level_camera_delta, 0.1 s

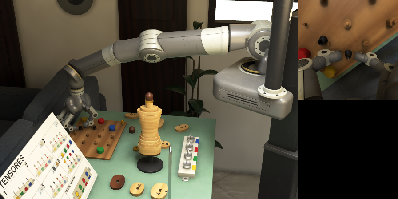R -319 964 1623, 0 100 0, -86 0 -52, 25, tips 0 -25 158, 30 124 157, 0 23 160, -30 124 157. Base. Camera 981, -1 45 89, 100 1 0

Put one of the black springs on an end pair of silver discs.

R500502499500500500499t500500500i500500500m500500500r500500500 B500500500
